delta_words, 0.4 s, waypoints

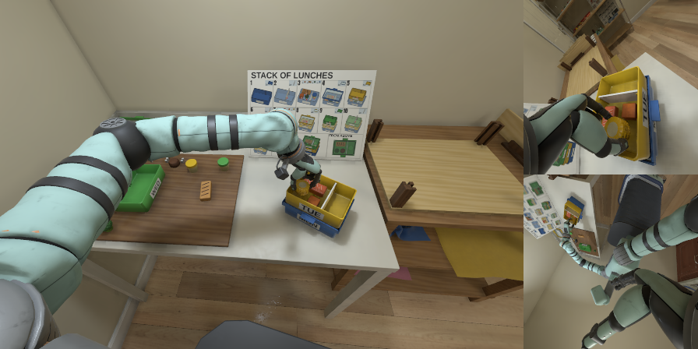R 457 -58 -127, -69 -41 59, -59 80 -12, 81, tips 13 -10 103, 18 89 104, 3 90 105. L 95 458 362, -13 99 -3, -98 -14 -17, 20, tips 14 -17 104, 13 -61 105, 5 -38 52. Base. Head 16 42. Camera 571, -3 75 66, 100 4 0

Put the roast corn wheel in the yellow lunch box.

R right 0 tipaway 0 L down 30 tipaway 0 close 15t501487497i501513497m500500500 B500500500
